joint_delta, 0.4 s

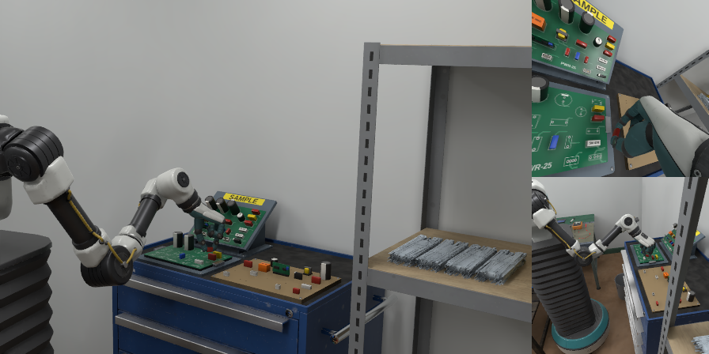R joints 23 15 100 -12 -94 38, 508 -385 59, 2 -3 -100, 71 -70 4, 6, tips 15 31 125, 15 60 126, 7 44 66, -10 42 58, -22 41 52. Torso joints 452. Base. Camera -1174 -1110 590, 93 31 -18, 32 -95 3

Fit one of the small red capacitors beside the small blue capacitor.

R500409523516542334494t501509498i501491497m500500500r500500500l500500500 B500500500
